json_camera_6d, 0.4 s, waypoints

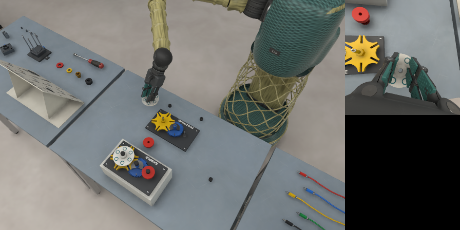R -123 -97 1332, -34 72 60, -63 -65 42, 29. Camera 1173, 0 -54 -84
{"arm": {"position": [-0.123, -0.097, 1.332], "rotation": [-0.699, 0.235, -0.675, -0.628, -0.654, 0.423], "gripper": 0.029}}

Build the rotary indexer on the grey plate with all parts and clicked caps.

{"arm": {"position": [-0.053, -0.017, 1.243], "rotation": [-0.594, 0.319, -0.738, -0.748, -0.555, 0.363], "gripper": 0.019}}
